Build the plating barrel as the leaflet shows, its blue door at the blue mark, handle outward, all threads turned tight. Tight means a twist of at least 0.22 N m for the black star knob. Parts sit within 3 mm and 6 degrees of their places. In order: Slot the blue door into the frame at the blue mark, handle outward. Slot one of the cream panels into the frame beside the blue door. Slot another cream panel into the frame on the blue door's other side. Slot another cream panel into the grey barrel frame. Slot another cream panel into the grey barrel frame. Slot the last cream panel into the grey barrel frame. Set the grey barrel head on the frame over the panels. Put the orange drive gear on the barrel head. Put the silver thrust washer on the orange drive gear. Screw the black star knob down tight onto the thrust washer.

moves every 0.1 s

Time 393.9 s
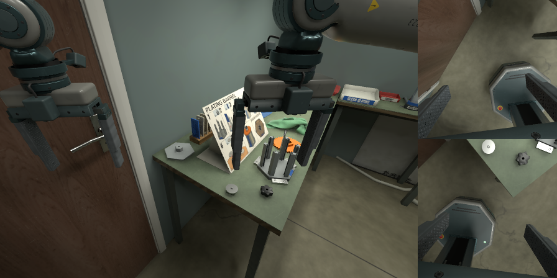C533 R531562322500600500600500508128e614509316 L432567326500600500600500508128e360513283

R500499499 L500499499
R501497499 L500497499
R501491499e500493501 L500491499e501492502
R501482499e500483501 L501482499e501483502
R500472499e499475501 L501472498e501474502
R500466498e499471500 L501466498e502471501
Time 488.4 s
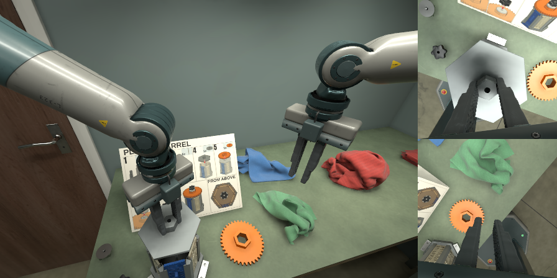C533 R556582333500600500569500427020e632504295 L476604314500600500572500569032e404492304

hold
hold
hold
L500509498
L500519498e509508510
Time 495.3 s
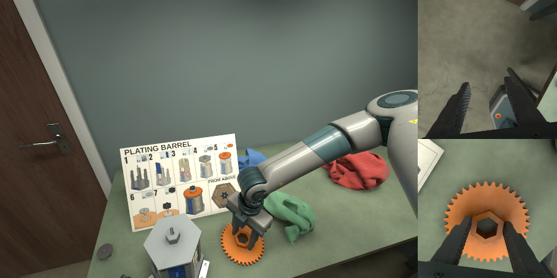C533 R529654331500600500568500427055e601542335 L347595299500600500572500569058e333561221

R501500499500500500460
R501500499500500500490
R501500499500500500490
R501500499500500500490
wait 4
R501489500
R500477500
R500458500
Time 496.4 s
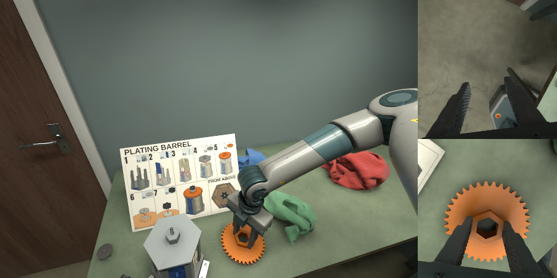C533 R529653331500600500569500427049e602541335 L347595299500600500572500569058e333560221

R499443498e506462488
R494434496500502500500e503454486
R488431494500504500500e497452487
R480432492500506500500e488454489
R473434490500507500500e481456491
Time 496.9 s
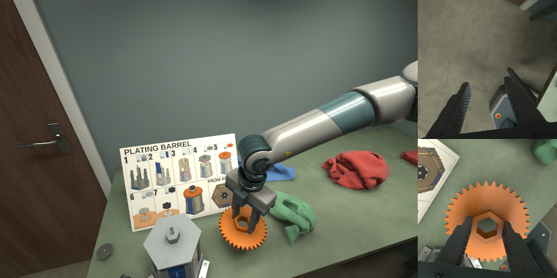C533 R525626330500600500566500425049e602523330 L347595299500600500572500569058e333560221

R466440488500510500500e472459494
R459445485500512500500e464461496
R452452483500514500500e454464498
R446459481500515501500e447468499
R441469479500517501500e439471499
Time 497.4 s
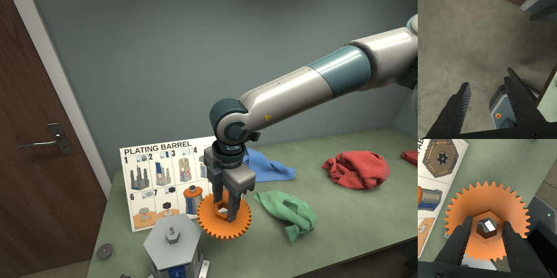C533 R510606325501600500554500416049e587506328 L347595299500600500572500569058e333560221

R438477478500518501500e435475499
R436486477500519501500e429481498
R437493477500518501500e431486497
R448500481500515501500e442493498
R463506486499510501500e457500500
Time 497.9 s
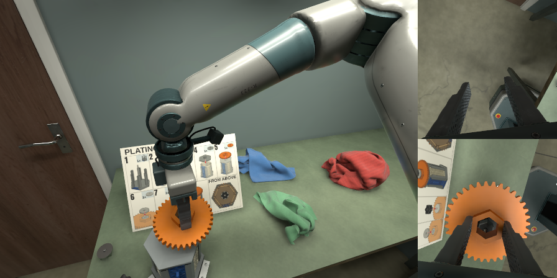C533 R483599316501600500529500404049e560498327 L347595299500600500572500569058e334560221

R480512493497506500500
R492517498494503499500
R499520501491501498500
R501520501490500498500
R501514500
